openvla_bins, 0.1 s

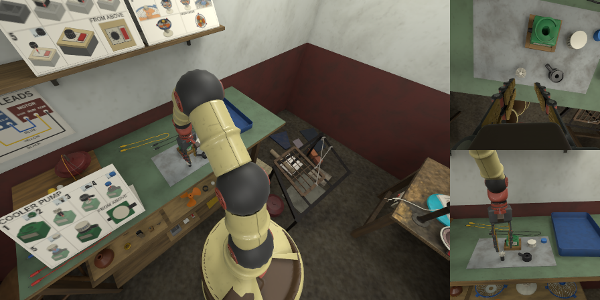R -193 38 1013, 1 62 78, 63 -61 48, 46. Camera 926, 0 -62 -78

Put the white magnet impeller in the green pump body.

123 131 133 128 128 128 89
